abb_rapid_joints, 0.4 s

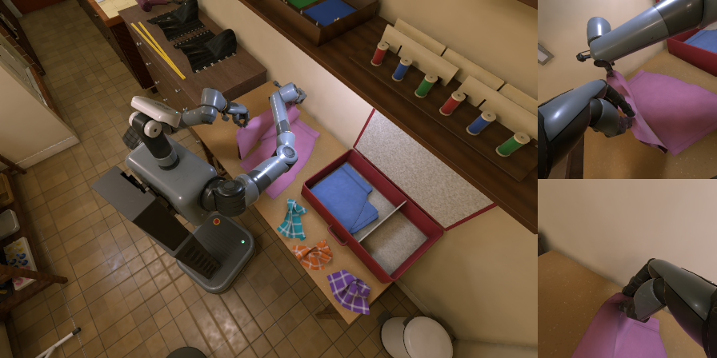R joints 69 21 -58 57 40 -60 70, 783 -20 179, 6 25 -97, 97 -22 0, 0, tips 17 32 123, 24 48 124, 6 48 122, -14 43 56. L joints 33 34 -34 142 35 -106 55, 445 46 270, -5 -9 -99, -96 29 2, 0, tips 13 -43 122, 24 -54 124, 6 -45 63, -14 -42 57. Torso joints 660. Base. Camera -117 -523 1218, 38 28 -88, 60 -80 0
T_ROB_R: MoveAbsJ [68.9,21.4,-58.3,57.2,40.4,-59.6,70.3], vmax, fine, tool0;
T_ROB_R: g_MoveTo 0.0;
T_ROB_R: Set_thumb [16.5,32.3,122.5];
T_ROB_R: Set_index [23.6,48.1,124.1];
T_ROB_R: Set_middle [5.6,47.7,121.6];
T_ROB_R: Set_ring [-13.5,42.7,56.4];
T_ROB_L: MoveAbsJ [33.2,34.1,-33.7,141.8,35.1,-106.1,54.6], vmax, fine, tool0;
T_ROB_L: g_MoveTo 0.0;
T_ROB_L: Set_thumb [13.2,-43.5,121.5];
T_ROB_L: Set_index [24.2,-54.4,123.6];
T_ROB_L: Set_middle [5.6,-44.9,63.2];
T_ROB_L: Set_ring [-13.5,-42.3,56.7];
Set_torso [659.9];
Set_base [0.0,0.0,0.0];

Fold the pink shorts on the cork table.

T_ROB_R: MoveAbsJ [70.3,18.7,-58.7,53.9,40.9,-58.8,69.3], vmax, fine, tool0;
T_ROB_R: Set_thumb [20.4,63.3,108.5];
T_ROB_R: Set_index [22.4,29.6,114.6];
T_ROB_R: Set_middle [5.6,37.7,115.5];
T_ROB_R: Set_ring [-13.4,42.3,56.7];
T_ROB_L: MoveAbsJ [32.2,34.7,-32.5,142.5,35.1,-106.6,54.8], vmax, fine, tool0;
T_ROB_L: Set_thumb [18.3,-56.5,116.5];
T_ROB_L: Set_index [23.2,-39.5,116.7];
T_ROB_L: Set_middle [5.6,-44.9,63.1];
T_ROB_L: Set_ring [-13.3,-41.6,56.9];
Set_base [-0.7,0.0,-0.4];
